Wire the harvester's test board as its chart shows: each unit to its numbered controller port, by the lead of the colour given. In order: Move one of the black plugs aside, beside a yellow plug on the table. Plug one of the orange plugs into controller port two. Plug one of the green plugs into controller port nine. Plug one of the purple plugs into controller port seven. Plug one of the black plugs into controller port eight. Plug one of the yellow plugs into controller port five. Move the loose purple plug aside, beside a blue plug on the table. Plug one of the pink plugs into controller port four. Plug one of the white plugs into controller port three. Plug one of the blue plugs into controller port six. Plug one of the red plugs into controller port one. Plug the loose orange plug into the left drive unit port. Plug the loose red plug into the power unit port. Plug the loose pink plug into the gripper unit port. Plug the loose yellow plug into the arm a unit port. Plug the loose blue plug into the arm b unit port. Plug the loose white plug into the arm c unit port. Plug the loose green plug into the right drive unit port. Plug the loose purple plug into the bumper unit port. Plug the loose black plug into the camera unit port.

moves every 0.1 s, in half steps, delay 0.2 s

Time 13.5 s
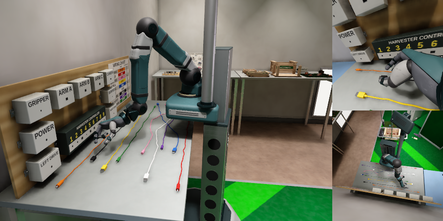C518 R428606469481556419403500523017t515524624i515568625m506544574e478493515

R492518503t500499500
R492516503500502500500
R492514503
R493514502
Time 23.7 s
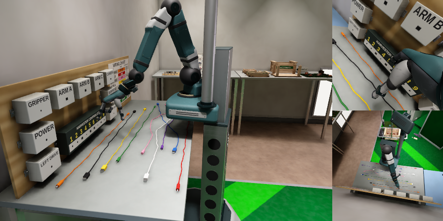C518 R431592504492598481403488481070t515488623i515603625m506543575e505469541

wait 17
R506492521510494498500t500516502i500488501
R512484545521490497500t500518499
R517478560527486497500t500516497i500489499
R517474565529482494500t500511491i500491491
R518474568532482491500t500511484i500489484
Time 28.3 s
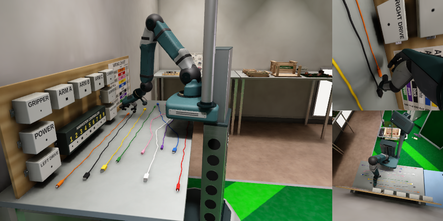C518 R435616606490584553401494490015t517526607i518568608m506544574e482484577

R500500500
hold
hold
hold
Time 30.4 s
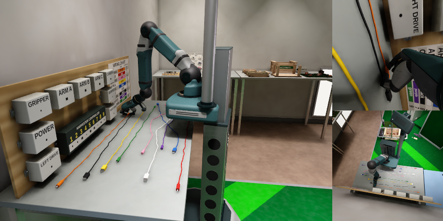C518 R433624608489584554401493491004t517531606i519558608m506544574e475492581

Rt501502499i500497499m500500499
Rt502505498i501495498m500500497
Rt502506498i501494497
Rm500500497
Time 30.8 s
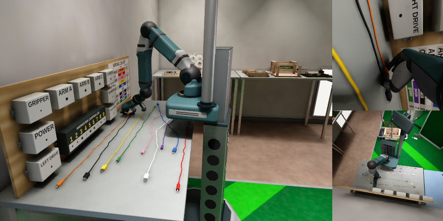C518 R433624608489584554401493491002t517532606i519556608m506543574e475492581

Rt501506497i501494497m500500497
Rm500500497
Ri501493497m500500497
hold
Rt502506497m500500497
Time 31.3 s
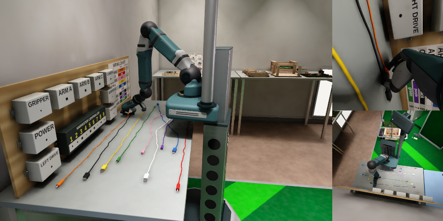C518 R433624608489584554401493491001t516534607i519556608m506544568e475492581

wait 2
R500494500m500500497
R500480500
R500458500m500501498
R501436498498500499500t501504498i501495498
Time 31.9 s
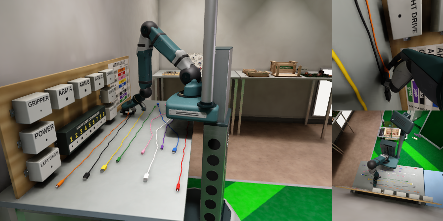C518 R433623608489584554401493491001t517533607i519556608m506544564e476491581

R502416494500498494500t501503498i501496498m500501501
R505402488498496490500m500500502
R506394484498494487500m500500503
R508394478498492487500t500504498m500500502
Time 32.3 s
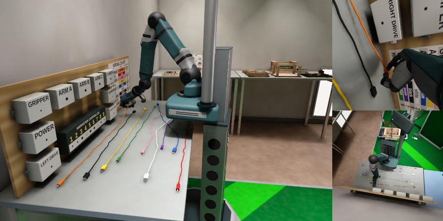C518 R433605607491584553401497489002t518533607i519556608m506545564e492476572

R507400461498488487500t500505497i501495497m500500499
R504408443499482489500t500506497i501494497
R503418429499478492500m500500498
R503424420501476493500t501507496i501493496
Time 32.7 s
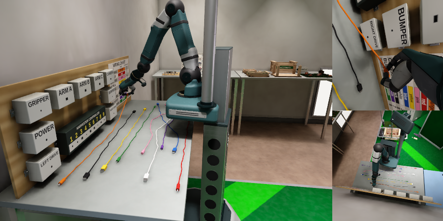C518 R435586600494585552402504482002t517533607i519556608m507545565e510467561

R501428416501474496500m500501499
R501434413501474496500
R496450404500470494500
R491468394501468496500
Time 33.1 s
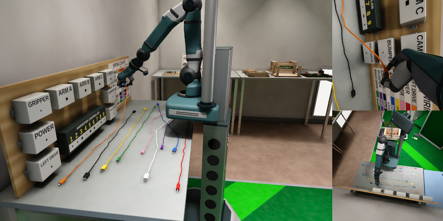C518 R436570584488585552407509465002t517533607i519556608m506545563e530464551

R488486389500466497500
R488500386500466497500
R490508383500466497500
R497510381500464497500
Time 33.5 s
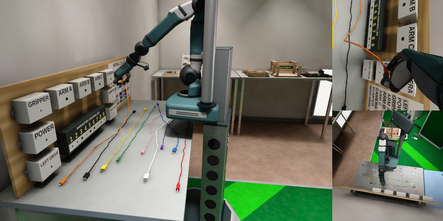C518 R434564563479585549418512444002t517533607i519556608m506545563e540465550

R506510380501464498500
R513510381500464497500
R520510382500466497500
R527510383498466499500
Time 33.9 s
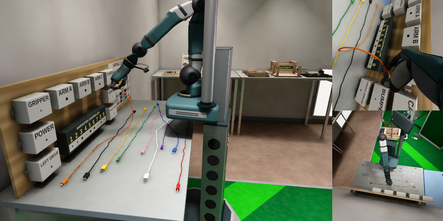C518 R433565540469584544435514425002t518533607i519556608m506545563e538465552

R536510385500464500500
R542510388501464498500
R546510392501466498500
R549510397500468497500
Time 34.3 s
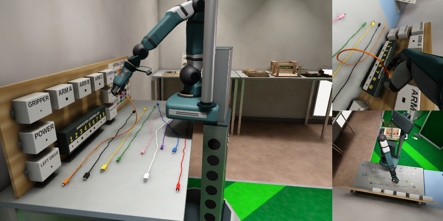C518 R440567515458584534459516410002t518533607i519556608m506545563e535465553

R546508413498472499500
R538506432500478500500
R524504457498486499500
hold
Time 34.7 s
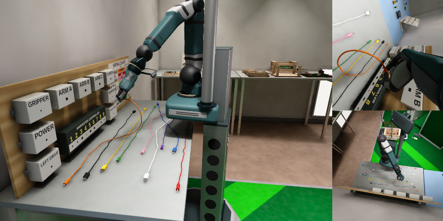C518 R447569499453584527476518404002t518533607i519556608m506545563e533464553

Rt501506497i501494497
R504500495t501504498i501496498
R503500497t500503498m500499501
Rm500499502
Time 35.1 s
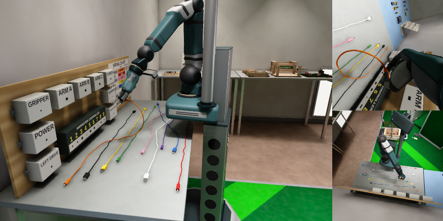C518 R449569495452584525480517404002t518533607i519556608m506545563e532464553

Rm500499503
R495510493
R486526480500498500500
R475542468500496500500
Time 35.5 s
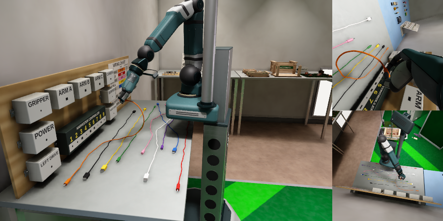C518 R449569495452584525480517404002t517533607i519556608m506544565e532464553

R467558456502494501500
R464566447500494503500t500504498
R463572444499494502500i501495498
R462574443499494502500t501505497i501494497m500500498
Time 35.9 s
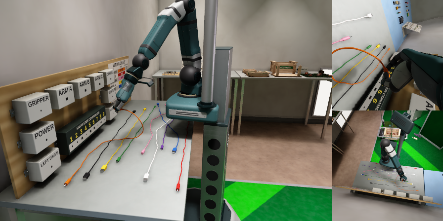C518 R443579487452584524483518403002t517533607i519556608m506544566e521465544

R462574443500494503500t501506497
R462572443500494503500i500493496m500501497
R460572442500494503500t501507496
R450562454503496500500
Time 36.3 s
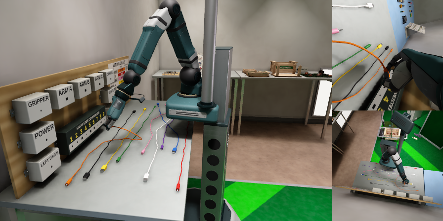C518 R434595476450584522487518403001t517533607i519556609m507544564e503472528

R433546474507496501500
R427528490510498501500
R435516502508498499500
R456506505506500500500
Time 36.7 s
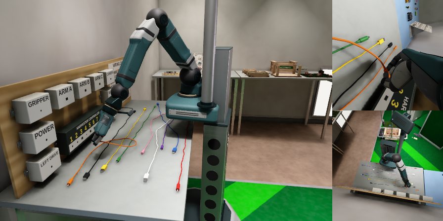C518 R422607468449582524490522403002t517533607i518556608m507545563e489483517

R479500503503500500500
Rt501506497i501494497
Rt501504498i501496498
R502500501t501503498m500499502
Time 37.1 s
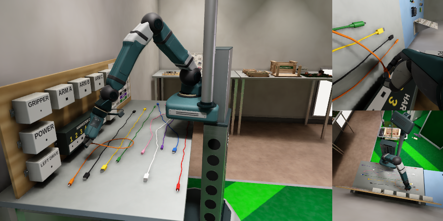C518 R414609468450582528490526404002t517533607i518556608m507545563e484488516

hold
Rm500499503
R489500501501504496500t501506497i501494497
R473502503505508488500t501509495i502491495
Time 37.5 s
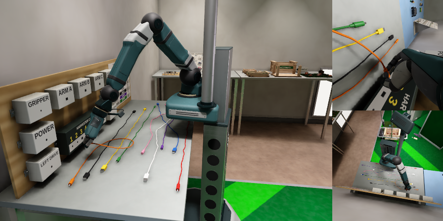C518 R414609469449582528490526404002t518533607i519556609m507544565e484487516

R469502505506508487500t501510495m500501499
R476500503504504493500m500501498
R482498503504500495500i500491495m500500497
R485498503504500495500m500500498
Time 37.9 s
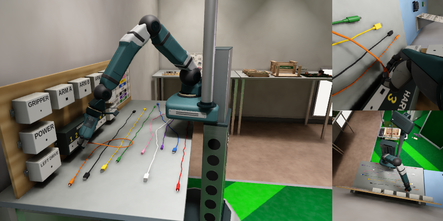C518 R409609469457584533487530405001t518534607i521555609m506545565e481490515

hold
R493500502t501512494i502489493
R495500503500500500500t501514493i503487492
Rt500515491i503485490
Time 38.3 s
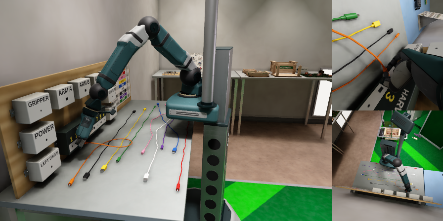C518 R408609469458584535488533406002t519533607i519556609m506545563e480491515

Rt501518490i504483489
Rt500519488i504482487
Rt500520488
R501500498
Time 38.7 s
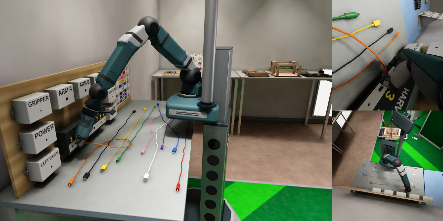C518 R407609470459584535488533406001t520534607i519555609m506545563e479491515

R508500497500498500500
R510500498
R508500499t499515491i503485490m500500499
Rt498511494i502489493m500501498
